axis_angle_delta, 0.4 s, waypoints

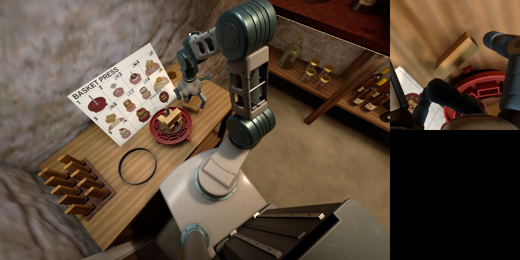R 449 -121 80, 0 0 -100, -55 84 0, 84, tips 0 -127 136, 65 0 158, 0 -23 98, -63 0 158. Base. Camera -5 129 738, 40 -25 -88, -52 -85 0

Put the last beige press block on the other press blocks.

position: 0.0 0.0 -1.8; thumb: 0.0 0.1 0.1; index: -0.2 0.0 0.0; middle: 0.0 0.0 0.1; ring: 0.0 0.0 0.0
base: 0.0 0.0 0.0
